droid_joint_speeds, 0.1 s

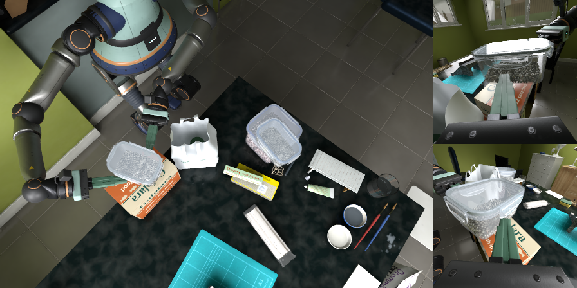R joints 44 77 -26 62 -41 82 -74, 493 -471 970, 55 75 -36, 80 -59 0, 0. L joints 93 -19 -101 66 11 -24 -89, 486 -354 963, 50 -85 -18, -86 -51 -1, 0. Torso joints 213. Camera 838 -451 1841, -22 28 -94, 76 64 1

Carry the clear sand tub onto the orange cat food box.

[-0.10, -0.06, -0.01, -0.05, 0.02, -0.05, -0.13, 1.00, -0.18, 0.00, 0.01, -0.06, -0.19, 0.02, 0.02, 1.00, 0.000]
